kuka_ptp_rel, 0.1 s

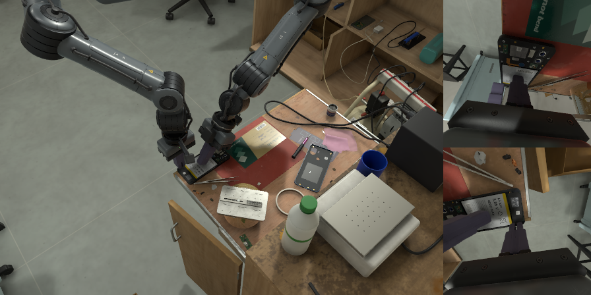R joints 90 0 -123 75 -59 10 -36, 487 -1 771, -3 -1 -100, 41 -91 0, 3. L joints 72 40 -103 98 -32 -8 72, 501 68 775, 23 -52 -82, 92 40 0, 0. Torso joints 374. Camera 1137 -42 1696, -58 15 -80, 27 96 -1

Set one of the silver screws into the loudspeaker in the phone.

R: GRIP(6.0)
L: GRIP(1.4)
